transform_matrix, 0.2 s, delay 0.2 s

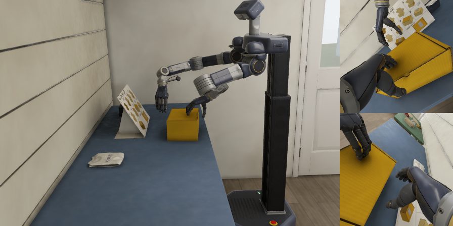R 572 -40 166, -2 0 -100, 9 100 -1, 81, tips 15 -1 125, 21 94 126, 4 95 126, -12 96 121, -28 96 107. L 384 21 136, 21 -3 -98, -97 11 -22, 79, tips 15 1 124, 21 -94 126, 4 -93 125, -13 -94 122, -28 -94 107. Base. Camera 497 1956 728, 2 -96 -29, -100 -1 -4
right matrix: -0.995 0.093 -0.025 0.572 0.093 0.996 -0.004 -0.040 0.024 -0.006 -1.000 0.166; gripper: 0.081; thumb: 0.015 -0.001 0.125; index: 0.021 0.094 0.126; middle: 0.004 0.095 0.126; ring: -0.012 0.096 0.121; little: -0.028 0.096 0.107
left matrix: -0.114 -0.970 0.214 0.384 -0.993 0.111 -0.026 0.021 0.002 -0.215 -0.977 0.136; gripper: 0.079; thumb: 0.015 0.001 0.124; index: 0.021 -0.094 0.126; middle: 0.004 -0.093 0.125; ring: -0.013 -0.094 0.122; little: -0.028 -0.094 0.107
base: 0.000 0.000 0.000

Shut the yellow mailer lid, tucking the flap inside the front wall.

right matrix: -0.999 0.046 0.029 0.557 0.045 0.999 -0.028 -0.118 -0.030 -0.027 -0.999 0.193; gripper: 0.070; thumb: 0.015 0.003 0.125; index: 0.021 0.090 0.126; middle: 0.004 0.090 0.126; ring: -0.013 0.090 0.121; little: -0.028 0.093 0.108
left matrix: -0.113 -0.971 0.211 0.384 -0.994 0.110 -0.026 0.020 0.002 -0.212 -0.977 0.132; gripper: 0.078; thumb: 0.015 0.000 0.124; middle: 0.004 -0.091 0.126; ring: -0.013 -0.095 0.122; little: -0.028 -0.096 0.107
